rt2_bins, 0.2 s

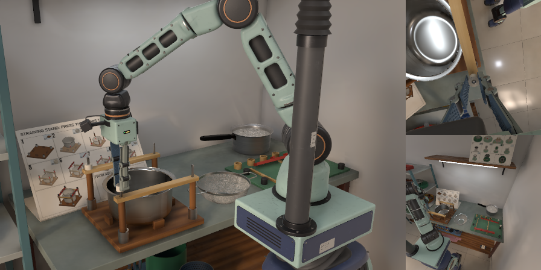R 352 355 1058, 0 0 -100, -100 -3 0, 22. Base. Camera -656 798 1551, 77 -55 -32, -58 -82 1

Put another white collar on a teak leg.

0 128 128 125 128 128 128 255 128 128 128
